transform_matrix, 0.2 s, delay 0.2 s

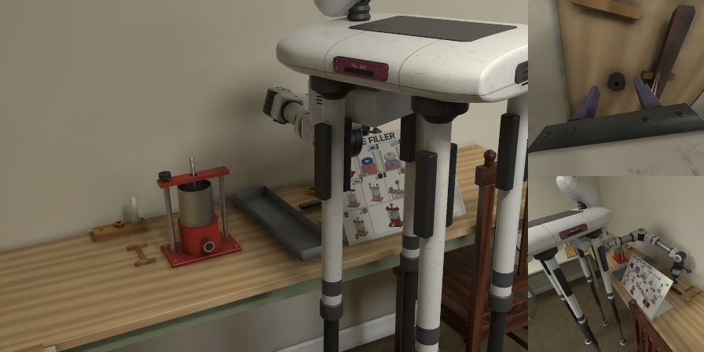R 569 -468 41, 0 0 -100, -100 -9 0, 61. Base. Camera -789 1124 894, 70 -60 -38, -66 -75 -5
matrix: 0.090 -0.996 0.004 0.569 -0.996 -0.090 0.001 -0.468 -0.001 -0.004 -1.000 0.041; gripper: 0.061
base: 0.000 0.000 0.000

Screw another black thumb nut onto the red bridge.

matrix: 0.090 -0.996 0.005 0.568 -0.996 -0.090 0.000 -0.468 0.001 -0.005 -1.000 0.020
